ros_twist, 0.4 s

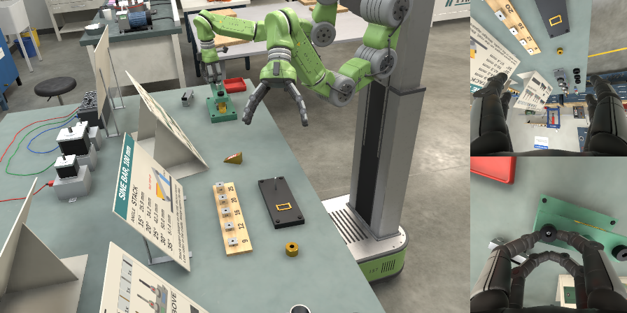R 555 -321 122, 0 0 -100, -22 98 0, 20, tips 18 -17 145, 18 18 146, -18 5 141, -18 -4 141. L 536 436 284, 30 57 -77, -88 47 0, 126, tips 18 74 147, 18 -74 147, -18 -74 147, -18 74 147. Base. Camera 831 1262 737, -18 -82 -54, -96 26 -8

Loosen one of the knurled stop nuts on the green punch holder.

right_twist: {linear: {x: -0.028, y: 0.030, z: 0.000}, angular: {x: -0.01, y: 0.00, z: 2.23}}
right_gripper: {position: 0.004}
right_thumb: {thumb_x: 0.000, thumb_y: -0.002, thumb_z: 0.003}
right_index: {index_x: 0.000, index_y: 0.000, index_z: 0.003}
right_middle: {middle_x: 0.000, middle_y: 0.004, middle_z: 0.006}
right_ring: {ring_x: 0.000, ring_y: -0.002, ring_z: 0.003}
left_twist: {linear: {x: -0.001, y: 0.002, z: 0.000}, angular: {x: 0.00, y: 0.00, z: 0.00}}
left_gripper: {position: 0.126}
left_thumb: {thumb_x: 0.000, thumb_y: 0.000, thumb_z: 0.000}
left_index: {index_x: 0.000, index_y: 0.000, index_z: 0.000}
left_middle: {middle_x: 0.000, middle_y: 0.000, middle_z: 0.000}
left_ring: {ring_x: 0.000, ring_y: 0.000, ring_z: 0.000}
cmd_vel: {linear: {x: 0.000, y: 0.000}, angular: {z: 0.000}}
